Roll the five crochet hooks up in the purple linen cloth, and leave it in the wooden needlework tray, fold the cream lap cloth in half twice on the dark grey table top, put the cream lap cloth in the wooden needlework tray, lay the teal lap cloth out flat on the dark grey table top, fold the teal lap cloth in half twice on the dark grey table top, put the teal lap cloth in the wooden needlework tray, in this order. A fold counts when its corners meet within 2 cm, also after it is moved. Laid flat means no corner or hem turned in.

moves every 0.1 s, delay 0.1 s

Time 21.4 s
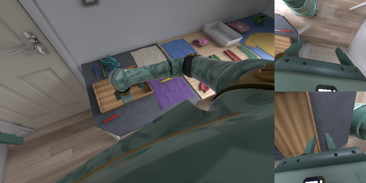C560 R484642314500600501545501411035e557581326 L398590257500600500406500465110e369538190 E469559

R468499474500499500500
R471504478
R476509482
R482513486
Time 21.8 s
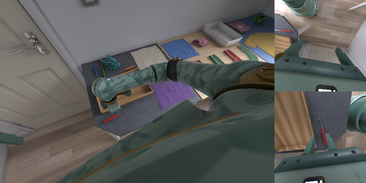C560 R471643304501600501546500411035e541584324 L398590257500600500406500465110e370538190 E469559

R487513490
R491510493
R495505497500499501500
hold
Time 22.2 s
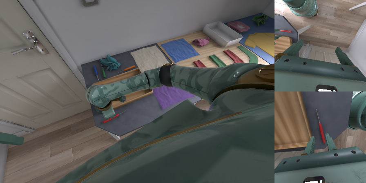C560 R465648300501600501546500411035e534587319 L398590257500600500406500465110e370538190 E469559

R500500500
hold
R500500500
R500503500
R500508500
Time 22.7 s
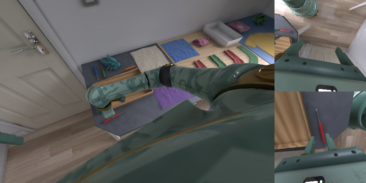C560 R465648301500600501546501411035e534587319 L398590257500600500406500465110e370538190 E469559

R500512499
R500514498499500500500
R500515499
R500515499
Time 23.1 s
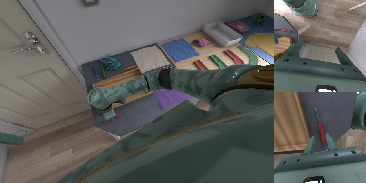C560 R465654300500600500546500411035e534589317 L398590257500600500406500465110e370538190 E469559

R500515499
R500514500
R500512499
R500509499
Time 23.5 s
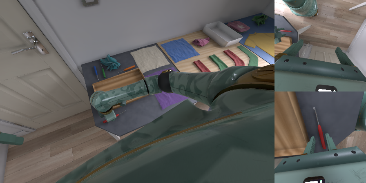C560 R465660300500600500546500411035e534591315 L398590257500600500406500465110e370538190 E469559

R500505500
hold
hold
hold
R500499500500500500472
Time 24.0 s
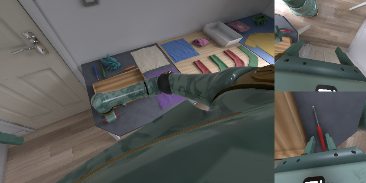C560 R464662300500600500546500411035e533592314 L398590257500600500406500465110e370538190 E469559

hold
hold
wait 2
R501500499500500500495
hold
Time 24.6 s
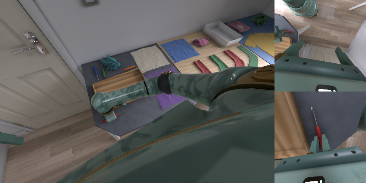C560 R464662300500600500546500411012e533592314 L398590257500600500406500465110e370538190 E469559

hold
R500500500
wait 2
R500492500
R500484501
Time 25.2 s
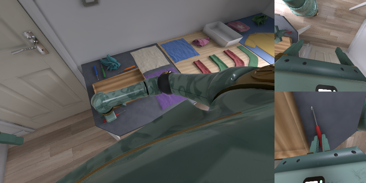C560 R465662300500600500546500411012e533592314 L398590257500600500406500465110e370538190 E469559

R501477501
R502473501
R507474504
R512478509500501500500
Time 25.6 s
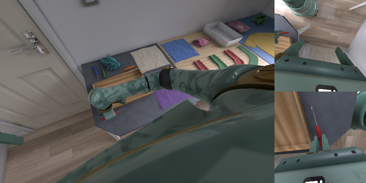C560 R465652300500600500546500411012e534589317 L398590257500600500406500465110e370538190 E469559

R521485516
R530492522
R535497525500501499500
R537499527
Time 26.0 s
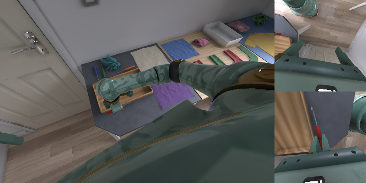C560 R476646308500600500545500411012e544585323 L398590257500600500406500465110e370538190 E469559

R537499527500501500500
R537499527500502500500
R538499527
R538498528
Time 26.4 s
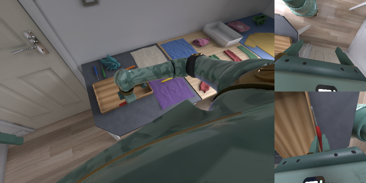C560 R492646319500600500543500410012e561581326 L398590257500600500406500465110e370538190 E469559

R537498527500501500500
R537499527
R537499527500501499500
R538499528500502499500
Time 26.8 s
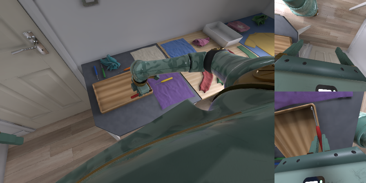C560 R508645330500600500542500409012e576575326 L398590257500600500406500465110e369538190 E469559

R538498527
R538499527500501500500
R538499527500501500500
R537498527
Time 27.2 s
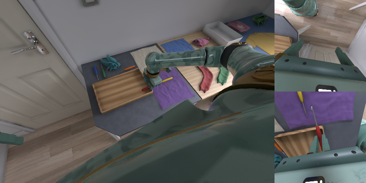C560 R524645342500600500540500408012e589568324 L398590257500600500406500465110e369538190 E469559

R537498527501501500500
R537499526500502500500
R537499526
R535500525500501499500
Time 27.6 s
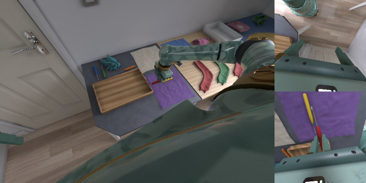C560 R542644355500600500538500408012e599561320 L398590257500600500406500465110e369538190 E469559

R529505520
R522510515501501500500
R514514509
R509517505
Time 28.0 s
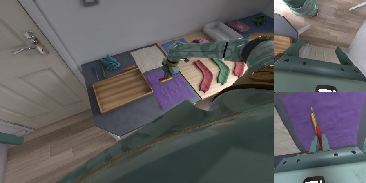C560 R552647361500600500537500407012e600560319 L398590257500600500406500465110e370538190 E469559

R505516502
R503513500
R502507500
hold
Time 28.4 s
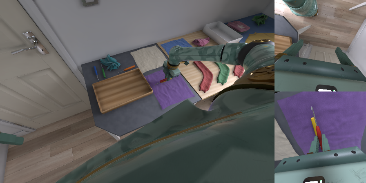C560 R554654362500600500537500407012e599563319 L398590257500600500406500465110e370538190 E469559

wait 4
R500500500
R500501500499500500500
R500502500
R500503500
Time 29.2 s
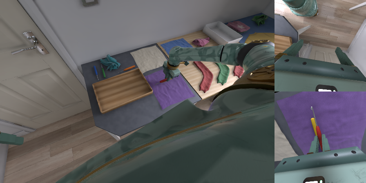C560 R554654362500600500537500407012e599563319 L398590257500600500406500465110e369538190 E469559

R500504499
R500504499
R500503500
R500503500
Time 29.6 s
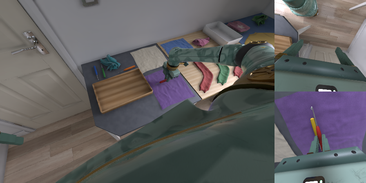C560 R554656362500600500537500407012e598564319 L398590257500600500406500465110e369538190 E469559

R500503499
R501504499
R501504500
R500503500
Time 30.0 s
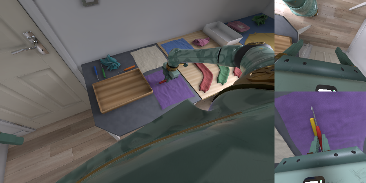C560 R554658362500600500537500407012e598565319 L398590257500600500406500465110e369538190 E469559

R499503499
R500503499
R500503500
R500503500
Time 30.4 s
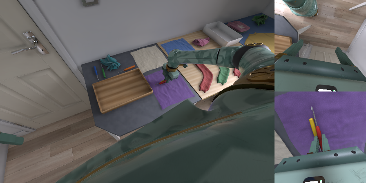C560 R554659362500600500537500407012e597566319 L398590257500600500406500465110e370538190 E469559

R500504500
R500500500
hold
hold
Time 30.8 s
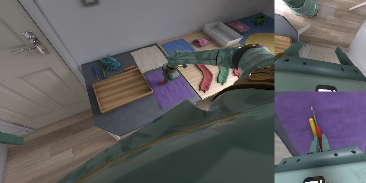C560 R554660362500600500537500407012e597566319 L398590257500600500406500465110e370538191 E469559

hold
hold
hold
R501499500500500500510
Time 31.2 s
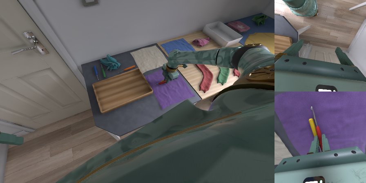C560 R554660362500600500537500407012e597566319 L398590257500600500406500465110e370538190 E469559

R501499500500499500509
hold
R500499500500500500500
hold
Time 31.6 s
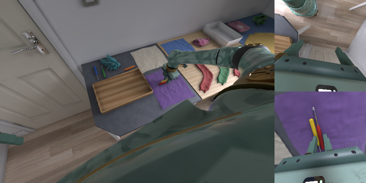C560 R554660362500600500538500408021e597566319 L398590257500600500406500465110e369538190 E469559

hold
hold
R500494499
R500487499
R499482500
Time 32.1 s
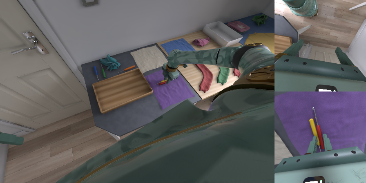C560 R554659362500600500538500407021e597566319 L398590257500600500406500465110e369538190 E469559

R498479500
R493479501
R486480502500501500503
R477483504
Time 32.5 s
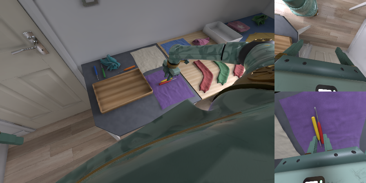C560 R553650362500600500538500407021e599562319 L398590257500600500406500465110e369538190 E469559

R468487505
R463490505
R461490506500500500503
R460490506
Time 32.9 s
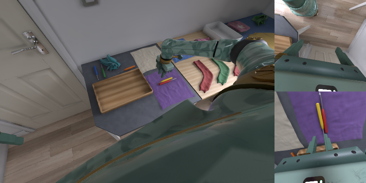C560 R540644364500600500537500407024e593564323 L398590257500600500406500465110e370538190 E469559

R460490506
R462490506
R463490506500500500503
R470492504
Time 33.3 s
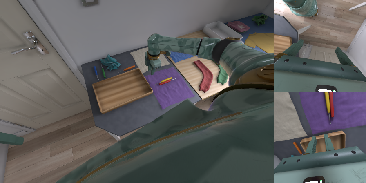C560 R523640368500600500537500407027e580567329 L398590257500600500406500465110e369538190 E469559

R477494503
R487497502
R496499501
hold
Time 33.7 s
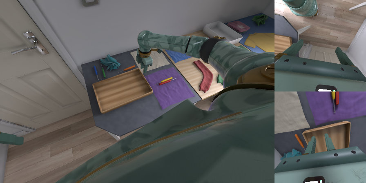C560 R513638370500600500537499407030e572568331 L398590257500600500406500465110e370538190 E469559

hold
R501499499
L500502500
R500499500e502501502 L500504500e500505500
Re503503502 L500506500e500508500
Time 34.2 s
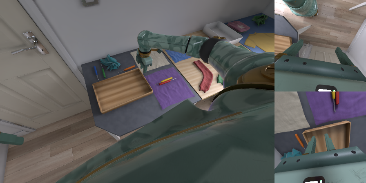C560 R513638370500600500537500407030e572568331 L398591257500600500406500465110e370538190 E469559

Re503504502 L500507500e499510500
R500498500e503504503 L500509499e499510500
Re504506503 L501512499e499512501
Re504508504 L500513500e499514501
